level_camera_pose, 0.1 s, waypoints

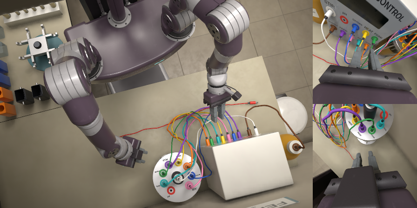R -50 1056 -35, 42 89 -18, -27 -6 -96, 23. L 245 1108 115, 13 66 -74, -87 -28 -40, 24. Base. Camera 1343, 0 99 15, 100 0 0
R487764241542589482473494404023 L561777279513566426413472460024 B500500500

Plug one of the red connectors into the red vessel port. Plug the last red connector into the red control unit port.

R476776254509599490492491401023 L575782297528571436434466433024 B501500500
